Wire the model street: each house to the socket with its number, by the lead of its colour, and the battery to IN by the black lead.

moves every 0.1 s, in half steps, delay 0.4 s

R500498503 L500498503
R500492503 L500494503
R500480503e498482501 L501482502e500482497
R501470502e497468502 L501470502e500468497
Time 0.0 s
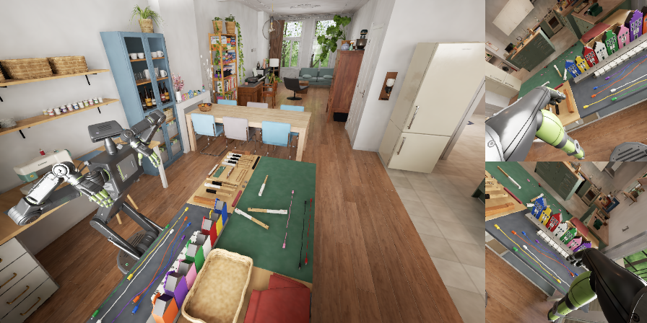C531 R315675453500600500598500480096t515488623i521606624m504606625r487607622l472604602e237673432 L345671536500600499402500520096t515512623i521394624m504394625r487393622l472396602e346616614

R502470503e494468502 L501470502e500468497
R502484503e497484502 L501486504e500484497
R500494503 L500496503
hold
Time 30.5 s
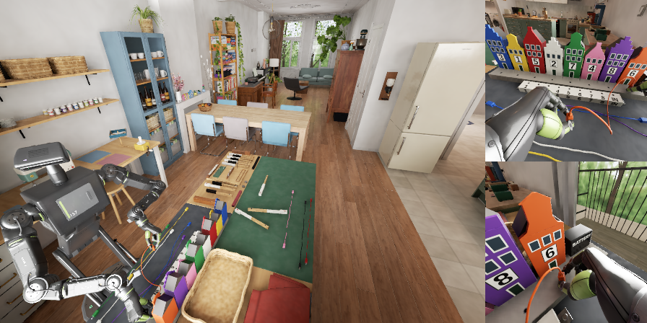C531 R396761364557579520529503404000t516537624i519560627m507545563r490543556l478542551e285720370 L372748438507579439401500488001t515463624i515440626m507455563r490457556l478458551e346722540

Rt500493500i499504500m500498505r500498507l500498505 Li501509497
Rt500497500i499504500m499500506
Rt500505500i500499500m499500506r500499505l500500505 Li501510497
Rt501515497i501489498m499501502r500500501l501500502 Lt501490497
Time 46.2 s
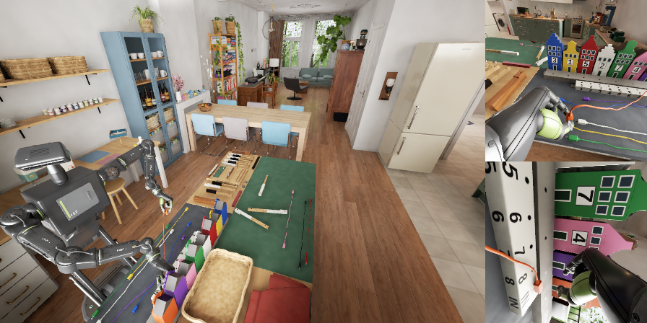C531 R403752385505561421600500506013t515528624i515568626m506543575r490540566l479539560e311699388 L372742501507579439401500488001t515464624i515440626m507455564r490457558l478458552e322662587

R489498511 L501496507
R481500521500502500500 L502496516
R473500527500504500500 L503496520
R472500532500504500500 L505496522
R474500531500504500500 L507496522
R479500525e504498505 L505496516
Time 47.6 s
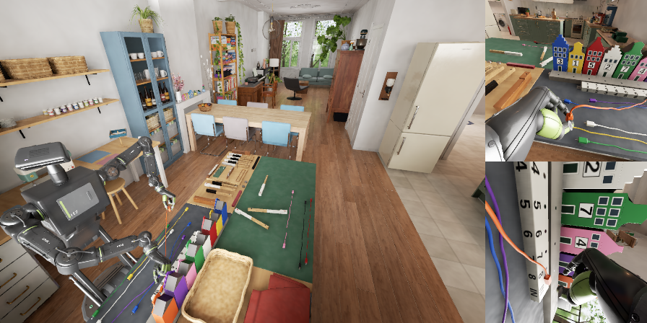C531 R395753394503561421600500503013t515528624i515568626m506543575r490540566l479539560e310701387 L374741508507579439401500488001t515464624i515440626m507455564r490457558l478458552e319657587

hold
hold
hold
hold
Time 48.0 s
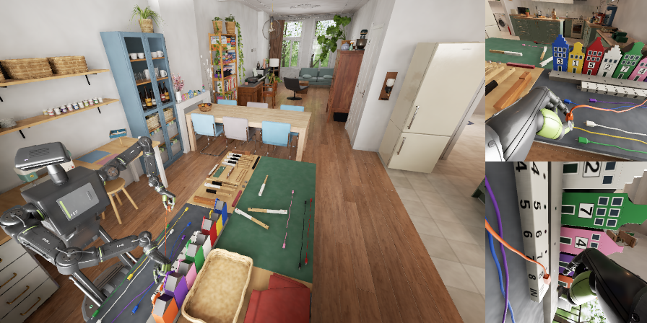C531 R395753394503561421600500503013t515528624i515568626m506543575r490540566l479539560e311701387 L374741508507579439401500488001t515464624i515440626m507455564r490457558l478458552e319657587

R497506500500504500500
R497516500500508500500
R496526501500512500500
R494532499500512500500
R494532499500508500500
R497526500502504499500
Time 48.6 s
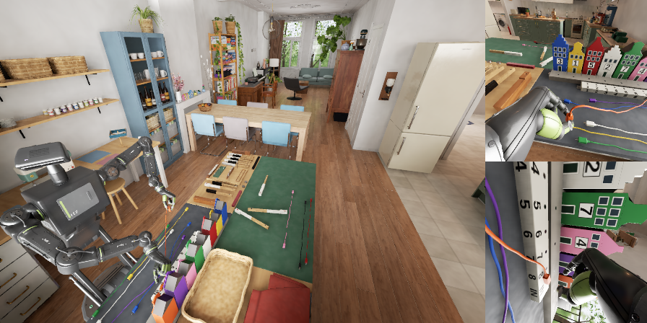C531 R395754394502561421600500502013t515528624i515568626m506543575r490540566l479539560e311701388 L374741508507579439401500488001t515464624i515440626m507455564r490457558l478458552e319657587

R497516500
R497508500
hold
R497502500500500500500t501501500
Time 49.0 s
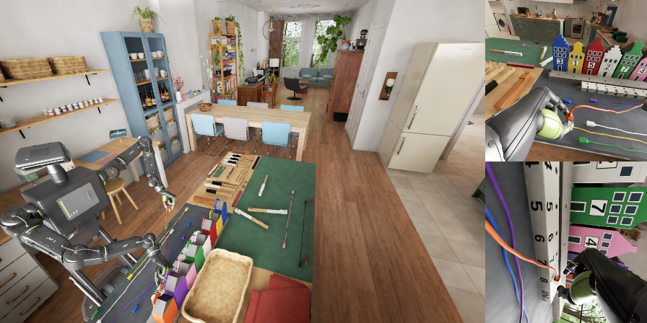C531 R395761394495561421600500494013t515528624i515568626m506543575r490540566l479539560e311704394 L374741508507579439401500488001t515464624i515440626m507455564r490457558l478458552e319657587

Ri500499499
hold
Rt502501501
Rt502501500i501498499
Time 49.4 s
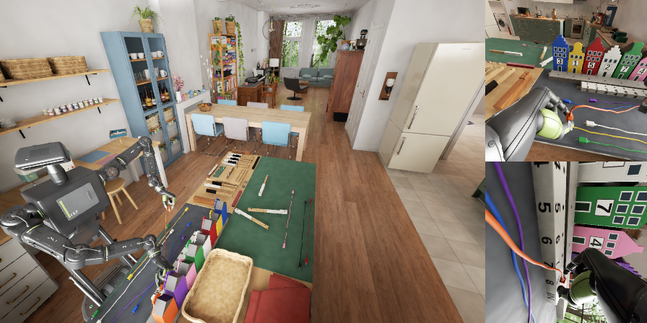C531 R395763395495562421600500494012t514528624i515568626m506543575r490540566l479539560e311706396 L374741508507579439401500488001t515464624i515440626m507455564r490457558l478458552e319657587

Rt502507498i501493498m500500498r500501499l500500499
Rt502513496i502487497m500500497r500500497l500500497
Rt503517495i503483495m500500497
Rt503519493i504480492m500500497r500500497l500500497
Rt503517493i504480492m500500497r500500497
Rt502517493i503479491m500500497l501501498
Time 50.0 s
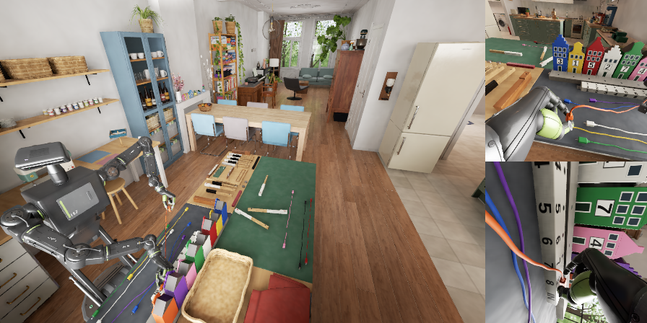C531 R395763395495562421600500494010t514529624i515565625m506543574r490540566l479539559e311706396 L374741508507579439401500488001t515464624i515440626m507455564r490457558l478458552e319657587

R494504499m500500497r500500497l501501498
Rt502518493i503478491m500500497l500501498
Rt502516494i503481493m500500497r499500497l500500498
Rt503519492i504479491m500500497r499501498l500500498
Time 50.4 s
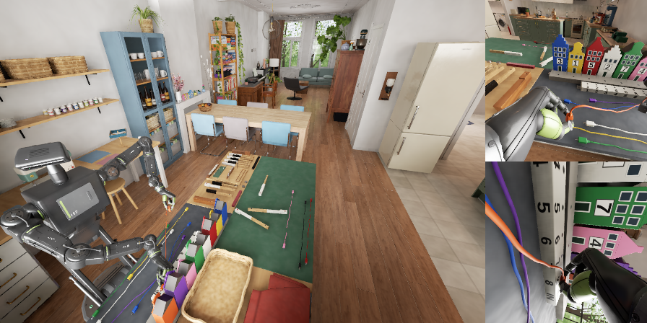C531 R395763394495561421600499494000t515538622i518560624m506544570r491540562l479540556e311705396 L374741508507579439401500488001t515464624i515440626m507455564r490457558l478458552e319657587

Rm500500497
R496500498t503520492i504477490m500501498r500501499l500501499
R496492501r500501499l500501499
R496482508
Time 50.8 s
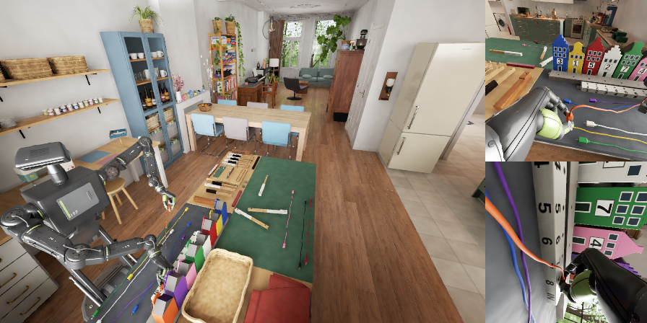C531 R395763395495562421600500494000t515537622i516559624m506544566r490540559l479541553e311706396 L374741508507579439401500488001t515464624i515440626m507455564r490457558l478458552e319657587

R497466512502502499500 L498498497
R497452512505504496500t503514495i499485494m500501499r500501499 L495498491
R492450506511508491500t503507498i497492497 L495498478
R489454496519512485500t504507498i499492497r500502499 L496500465
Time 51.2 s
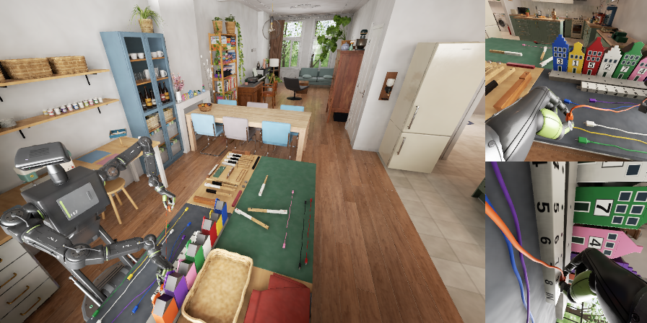C531 R395762395495562421600500494000t515537622i519558624m506544563r490541557l478541552e311705396 L374741508507579439401500488001t515464624i515440626m507455564r490457558l478458552e319657587

R485468481525520477500t503508498 L494502451
R481480469532524472500e480498452 L494502438
R477490465536526471500 L495502433
R477490462538528470500 L494502431499500498500
